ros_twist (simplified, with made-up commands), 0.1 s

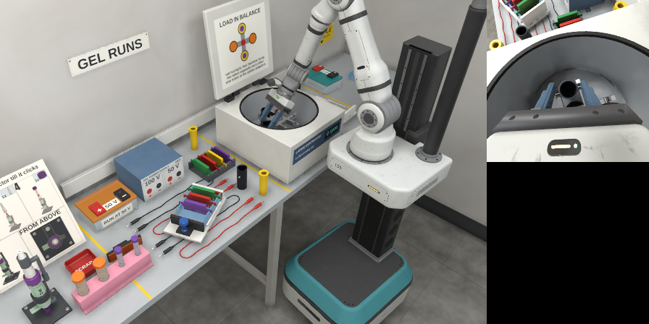R 218 -375 148, 59 -8 -80, -13 -99 0, 50. Base. Camera 1206 674 1117, -49 -60 -63, -77 64 0

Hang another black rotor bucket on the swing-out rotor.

twist: {linear: {x: -0.001, y: 0.000, z: 0.036}, angular: {x: 0.00, y: 0.00, z: 0.00}}
gripper: {position: 0.050}
cmd_vel: {linear: {x: 0.000, y: 0.000}, angular: {z: 0.00}}
